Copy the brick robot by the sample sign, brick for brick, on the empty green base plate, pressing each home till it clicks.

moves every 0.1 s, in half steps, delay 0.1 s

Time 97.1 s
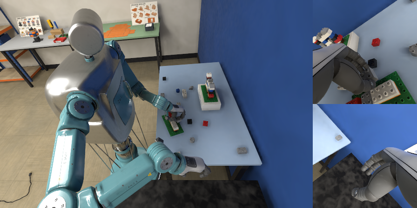C545 R519660311500600500600500509048t515516624i521578625m504578625e431614273 L512709414501600501406501465026t515474624i520433625m504433625e447676465

L476524473499516502500
L491516489
hold
hold
hold
L500498500498502499500
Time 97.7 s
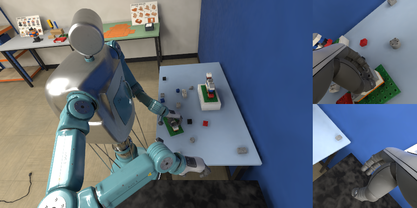C545 R519660311501600500600499509048t515516624i521578625m504578625e431614273 L509713411500600500404500471026t515474624i520433625m504433625e445677464

L501498498496504499500
L502502501
L503506503
L503508503
L503508503
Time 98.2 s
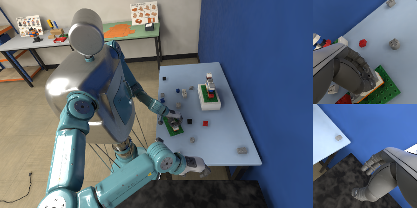C545 R519660311501600500600500509048t515516624i521578625m504578625e431614273 L510713411501600499404500473026t515474624i520433625m504433625e445677466

L501510502
L500514500
L498518499
L498522499
hold
